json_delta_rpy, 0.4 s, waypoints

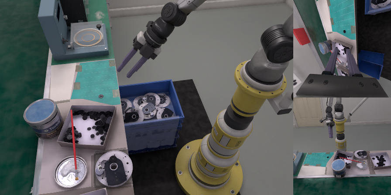R 473 -63 919, 63 6 -77, -76 26 -60, 27. Camera 512 498 1474, -13 -61 -78, -98 18 2

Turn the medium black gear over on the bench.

{"arm": {"position": {"x": 33.1, "y": -25.7, "z": -46.1}, "rotation": {"roll": 27.0, "pitch": 1.3, "yaw": -23.7}}}
